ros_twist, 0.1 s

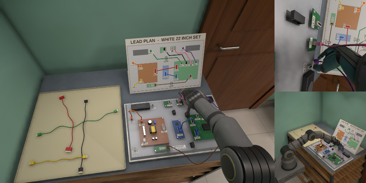R 700 -98 890, 20 -61 -77, 86 48 -15, 11, tips 13 23 104, 13 56 105, 5 37 63. Base. Camera 255 233 1601, 58 -7 -81, -12 -99 0

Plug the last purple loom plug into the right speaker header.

twist: {linear: {x: 0.000, y: 0.000, z: 0.000}, angular: {x: 0.00, y: 0.00, z: 0.00}}
gripper: {position: 0.011}
thumb: {thumb_x: 0.000, thumb_y: 0.000, thumb_z: 0.000}
index: {index_x: 0.000, index_y: 0.000, index_z: 0.000}
middle: {middle_x: 0.000, middle_y: 0.000, middle_z: 0.000}
cmd_vel: {linear: {x: 0.000, y: 0.000}, angular: {z: 0.00}}
